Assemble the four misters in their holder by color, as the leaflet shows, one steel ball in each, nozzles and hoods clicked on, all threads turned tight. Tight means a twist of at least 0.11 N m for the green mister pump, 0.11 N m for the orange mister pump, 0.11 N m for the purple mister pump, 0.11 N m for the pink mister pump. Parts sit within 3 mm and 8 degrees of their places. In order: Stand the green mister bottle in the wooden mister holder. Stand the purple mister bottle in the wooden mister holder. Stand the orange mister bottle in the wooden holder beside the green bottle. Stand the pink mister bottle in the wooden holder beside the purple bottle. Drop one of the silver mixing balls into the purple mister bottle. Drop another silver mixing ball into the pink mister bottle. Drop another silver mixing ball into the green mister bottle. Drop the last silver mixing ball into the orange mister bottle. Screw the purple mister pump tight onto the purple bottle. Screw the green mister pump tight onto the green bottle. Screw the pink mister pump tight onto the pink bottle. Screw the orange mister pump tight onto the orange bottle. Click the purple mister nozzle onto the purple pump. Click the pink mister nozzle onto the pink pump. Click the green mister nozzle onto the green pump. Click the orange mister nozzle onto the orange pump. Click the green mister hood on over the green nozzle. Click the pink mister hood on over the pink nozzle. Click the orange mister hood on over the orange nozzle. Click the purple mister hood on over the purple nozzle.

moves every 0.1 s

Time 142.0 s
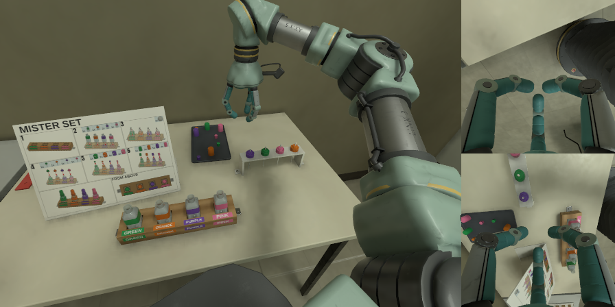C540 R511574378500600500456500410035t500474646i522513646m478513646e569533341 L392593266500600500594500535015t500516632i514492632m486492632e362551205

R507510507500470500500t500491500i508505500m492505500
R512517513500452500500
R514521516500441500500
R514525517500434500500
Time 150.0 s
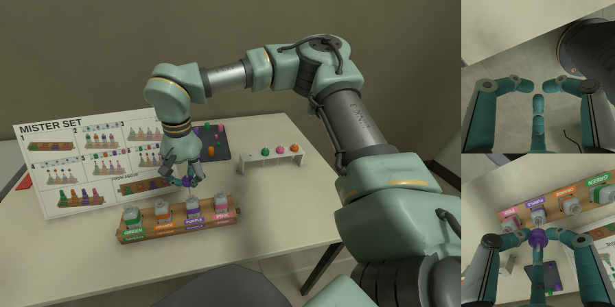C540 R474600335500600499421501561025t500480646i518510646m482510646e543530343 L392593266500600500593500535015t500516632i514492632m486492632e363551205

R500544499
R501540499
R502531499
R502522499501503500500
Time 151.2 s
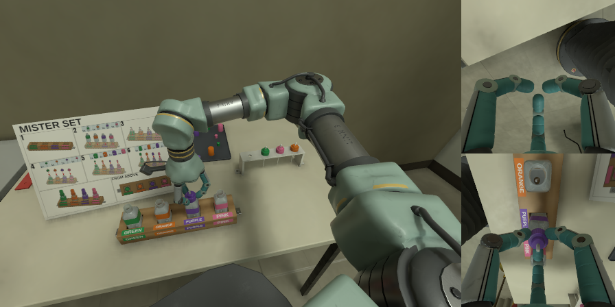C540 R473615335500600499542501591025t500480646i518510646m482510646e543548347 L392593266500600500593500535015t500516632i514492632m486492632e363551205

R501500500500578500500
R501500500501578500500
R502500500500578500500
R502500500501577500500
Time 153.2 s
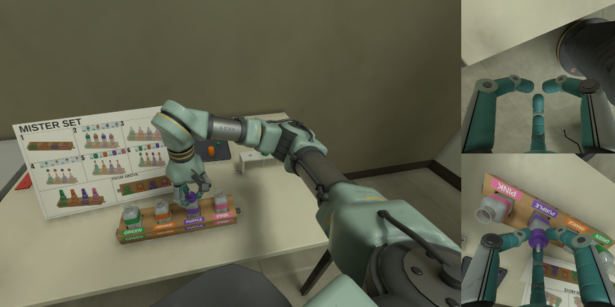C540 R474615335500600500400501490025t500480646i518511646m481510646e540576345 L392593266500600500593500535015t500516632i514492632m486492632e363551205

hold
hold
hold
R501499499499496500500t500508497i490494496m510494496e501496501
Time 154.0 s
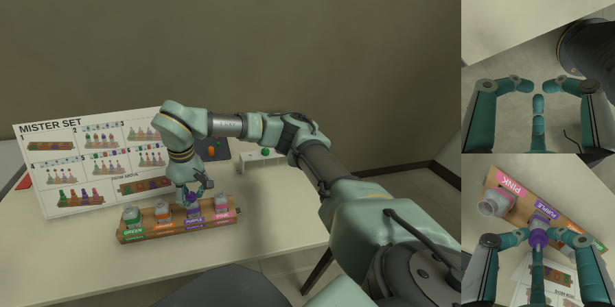C540 R474615335501600500407501463030t500478646i520512647m479511647e541571346 L392593266500600500593500535015t500516632i514492632m486492632e363551205

R501499499499430500500t500497500i503502500m497502500
R501499500500428500500
R501498500500428500500t500498500i502501500m498501500
R501498500500427500500t500498500m499501500
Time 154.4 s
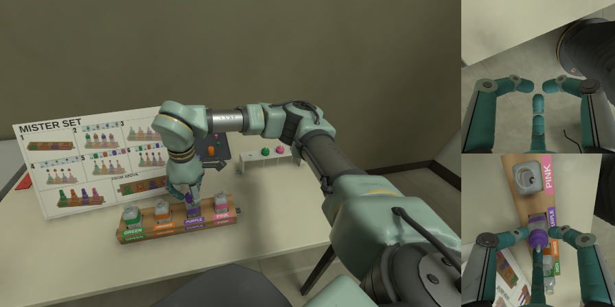C540 R474615335501600501462501408036t500475646i522514646m477513647e542564347 L392593266500600500594500535015t500516632i514492632m486492632e363551205

R501498499500427500500i501500500
R501498499500427500500
R501498499500427500500
R501498500500428500500
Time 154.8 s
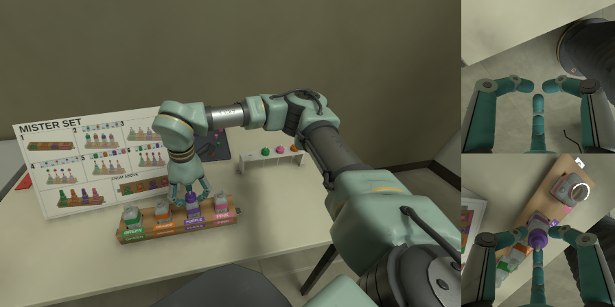C540 R474615335500600501541501409037t500473646i523513646m477513647e543557347 L392593266500600500594500535015t500516632i514492632m486492632e363551205

R501498500500428500500
R501499500499428500500
R501499499499427500500
R501498499499427500500
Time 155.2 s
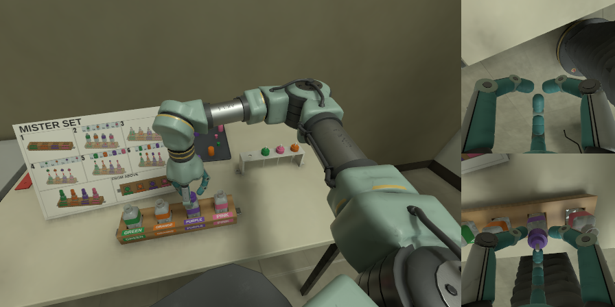C540 R474615335500600500594500467037t500473646i523513646m477513647e543551347 L392593266500600500593500535015t500516632i514492632m486492632e363551205

R501498499500427501500
R501498499500427501500
R501499500500427501500
R501499500500427500500
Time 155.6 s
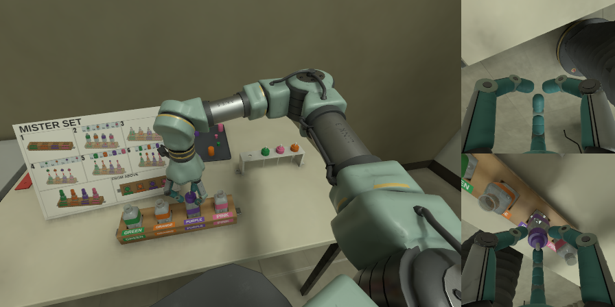C540 R474615335500600500589500546037t500473646i523513646m477513647e543546346 L392593266500600500593500535015t500516632i514492632m486492632e363551205

R501498500500431500500
R501498499500450500500
R501498499500472500500
hold
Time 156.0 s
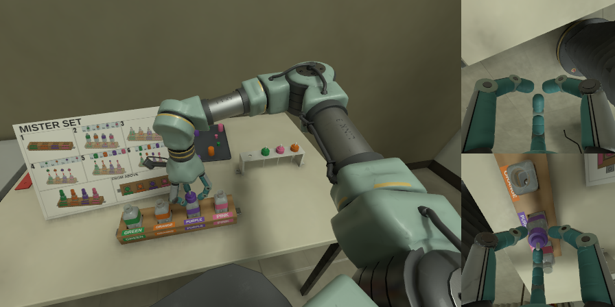C540 R474615335500600500552500585037t500473646i523513646m477513647e542542346 L392593266500600500593500535015t500516632i514492632m486492632e363551205

hold
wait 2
R501499500500503500500t500504500i496497500m505498500
R501499499500510500500
R501499499500529500500t500504500i496498500m505498500
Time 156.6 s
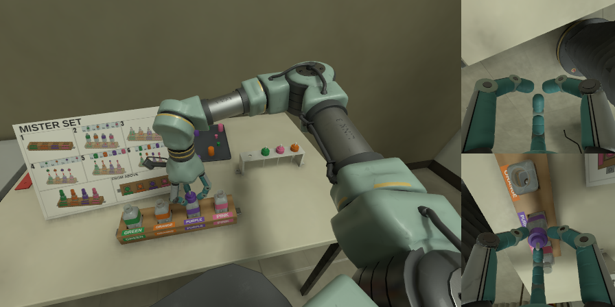C540 R474615335500600500554500584031t500476646i520512647m480512647e542542346 L392593266500600500593500535015t500516632i514492632m486492632e363551205

R501500499500549500500t500504500i496498500m504498500
R502500500500565500500t500500501i499499499m501499499
R502500500500572500500t500503498i494497497m506496497e501518502
R502500500500574500500t500507497i489495495m510493495
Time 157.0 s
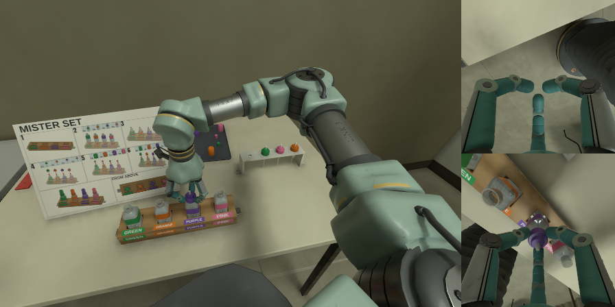C540 R474615335500600500593500538028t500477647i519510646m482511646e543546346 L392593266500600500593500535015t500516632i514492632m486492632e363551205

R501500499501574500500t500509496i487495495m512492494
R501499499501574500500
R501499499501574500500i489496495
R501499499500574500500
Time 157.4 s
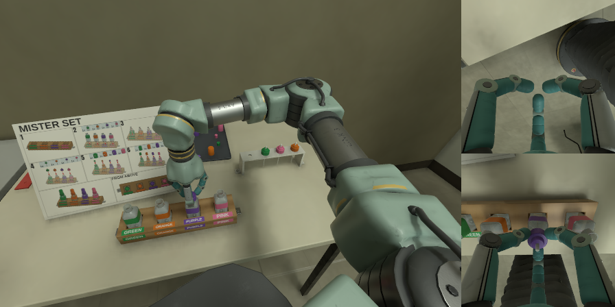C540 R474615335500600500590500457025t500478646i518509646m482511646e543551347 L392593266500600500593500535015t500516632i514492632m486492632e363551205

R501499499500574500500
R501499500500574500500
R501499500500574500500
R501499500500574500500
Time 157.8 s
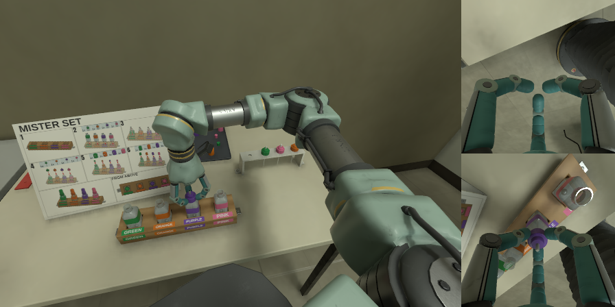C540 R474615335500600500530500405025t500479646i518509646m482511646e543556347 L392593266500600500593500535015t500516632i514492632m486492632e363551205

R500500499501574500500e496524499
R500500499501574500500
R500500499501574500500
R501500500500574500500
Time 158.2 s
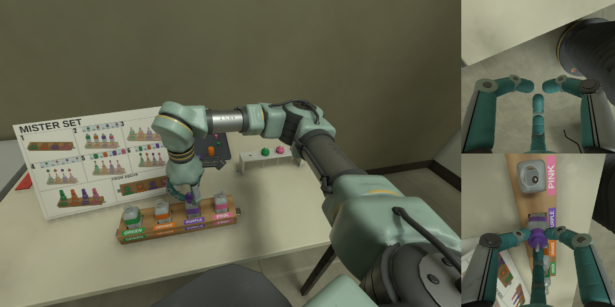C540 R474616335500600500450500413025t500478646i518509646m482511646e542564347 L392593266500600500594500535015t500516632i514492632m486492632e363551205

R501500500500574500500
R502500500500574500500
R502500500500570500500
R502500500500551500500
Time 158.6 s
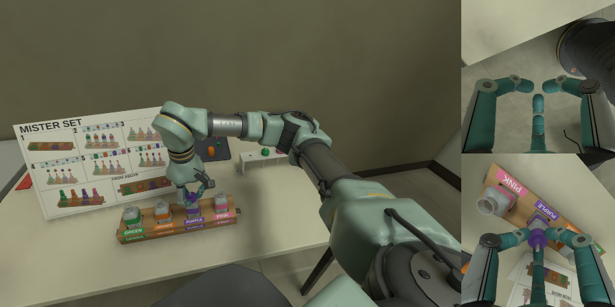C540 R474616335500600500403500478025t500479646i518509646m482511646e542571346 L392593266500600500594500535015t500516632i514492632m486492632e363551205

Ri489497496m510492495
R501500499500510500500
hold
hold
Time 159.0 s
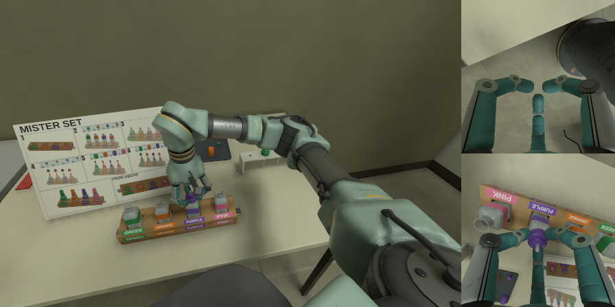C540 R474616335500600500400500503025t500479646i518510646m482510646e541573346 L392593266500600500593500535015t500516632i514492632m486492632e363551205

hold
hold
hold
R502499500500496500500t500507497i491497497m509494496
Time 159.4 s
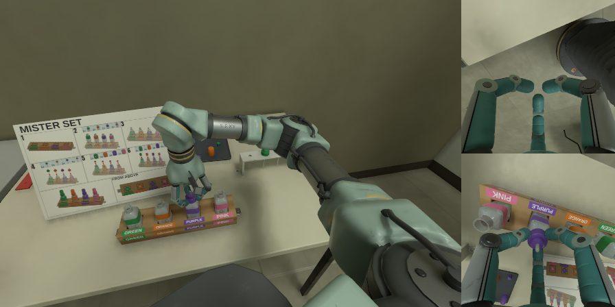C540 R474616335500600500400500503025t500479646i517510646m482510646e541573346 L392593266500600500593500535015t500516632i514492632m486492632e363551205

R502499500500490500500t500503499i497499499m504498499
R502499500500471500500t500499500i501500500m499500500
R501499500500451500500t500498500i502501500m499501500
R501499499500436500500t500497500i503501500m498501500
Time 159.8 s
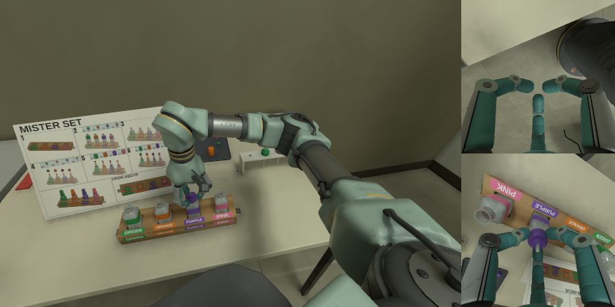C540 R474616335500600500402500478029t500477646i519511646m480511647e542571346 L392593266500600500593500535015t500516632i514492632m486492632e363551205

R501499499500429500500t500497500m498501500
R501499499500428500500t500498500
R501498499500427500500
R501498500500427500500i502501500m498501500
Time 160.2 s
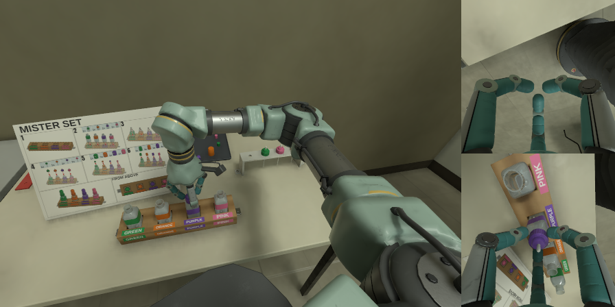C540 R474616335501600500447501415033t500474646i521512646m478512647e542564347 L392593266500600500594500535015t500516632i514492632m486492632e363551205

R501498500500427501500t500499500
R501499500500428501500i502502501m499501500
R501499499500428501500m499501500
R501498499500428500500t500499501
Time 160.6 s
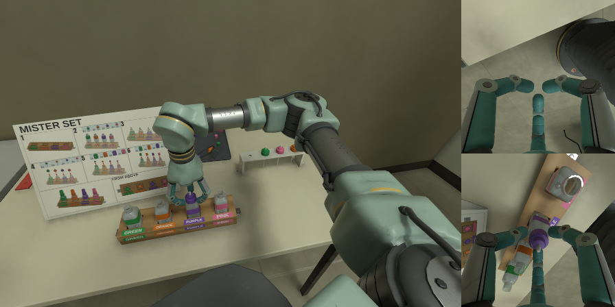C540 R474616335500600500526500403037t500474646i523513647m477513647e543557347 L392593266500600500594500535015t500516632i514492632m486492632e363551205

R501498499500427500500
R501498499500427500500
R501498500500427500500
R501498500500427500500e498488499
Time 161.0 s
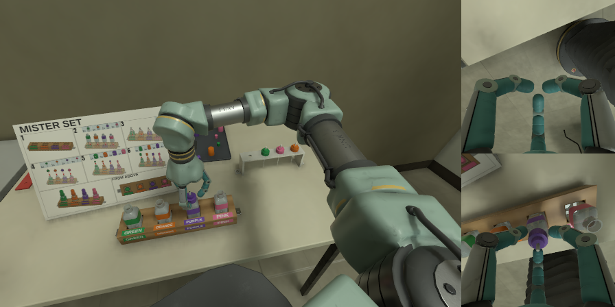C540 R474616335500600500588500452038t500473647i523514647m476513647e543551347 L392593266500600500593500535015t500516632i514492632m486492632e363551205

R501499500500427500500
R501499499500427500500
R502499499500427500500
R501498499500427500500
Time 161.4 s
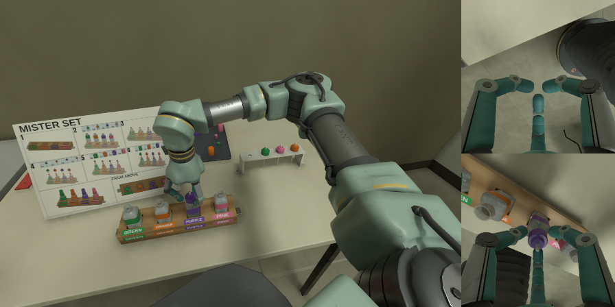C540 R474615335500600500595500531038t500473647i523514647m476513647e543547346 L392593266500600500593500535015t500516632i514492632m486492632e363551205

R502498499500431500500
R501498500500450500500
hold
hold
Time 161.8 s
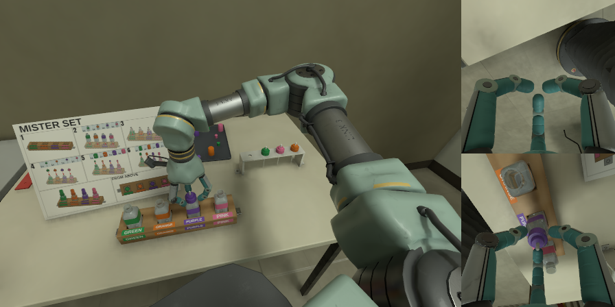C540 R474615335500600500558500581038t500473647i523514647m476513647e542543346 L392593266500600500593500535015t500516632i514492632m486492632e363551205

hold
R501499499
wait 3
R501499499
hold
hold
R501499499500503501500t500506500i495497500m505498500
R501499499500509501500
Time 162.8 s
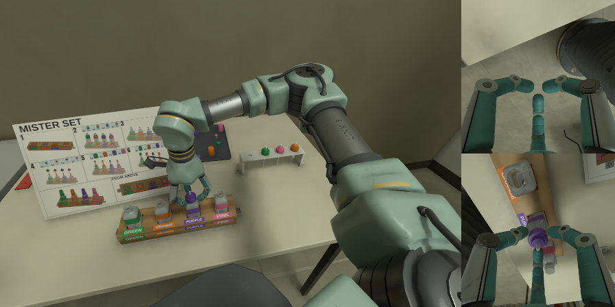C540 R474615335500600500558500581033t500476647i521512647m478513647e542543346 L392593266500600500593500535015t500516632i514492632m486492632e363551205

R501499499500529500500t500506500i495497500m505498500
R501499499500549500500t500502499i498499499m501499499
R501499499500565500500t500504498i494497497m505497498
R501500499500571500500t500508497i490494495m509494496
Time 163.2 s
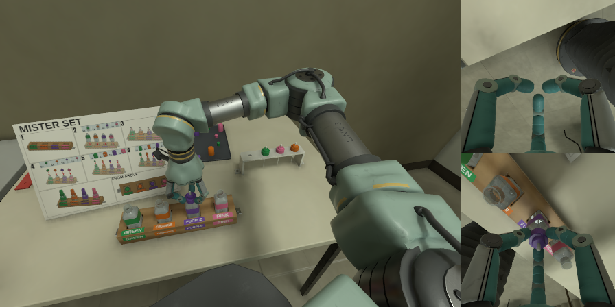C540 R474615335500600500591500541027t500479646i519511646m481512646e543545346 L392593266500600500593500535015t500516632i514492632m486492632e363551205

R502500499500573500500t500510496i487493494m512492494
R502499499500574500500
R502499499500574500500i487494494
R501499499500574500500
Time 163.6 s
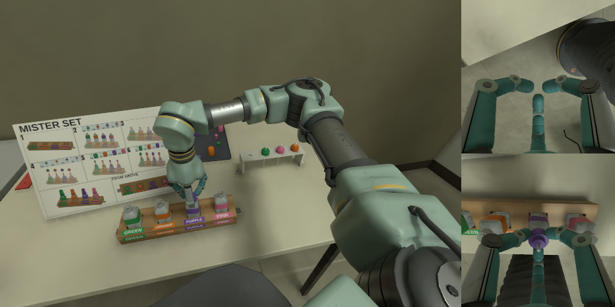C540 R474615335500600500592500461025t500480646i519510646m482511646e543550347 L392593266500600500593500535015t500516632i514492632m486492632e363551205

R501500500500574500500
R501500500500574500500
R501500500500574500500
R501500499500574500500
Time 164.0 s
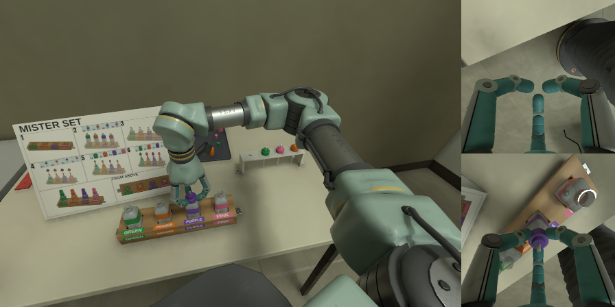C540 R474616335500600500534500406025t500480646i519510646m482511646e543556347 L392593266500600500593500535015t500516632i514492632m486492632e363551205

R501500499500574500500
R501500499500574500500e497523499
R501500499500574500500
R501500499500574500500
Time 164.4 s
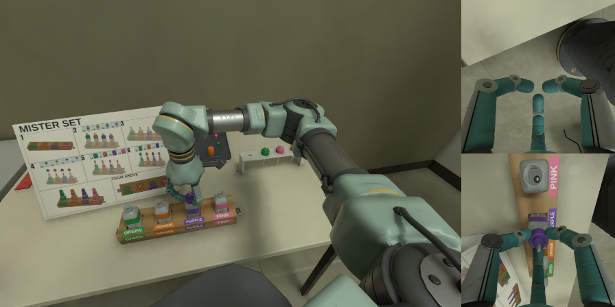C540 R474616335500600500454500411025t500480646i519510646m482510646e543562347 L392593266500600500593500535015t500516632i514492632m486492632e363551205

R501500499500574500500
R501500499500574500500
R501500499500574500500i486496494m510493495
R501500499500570500500
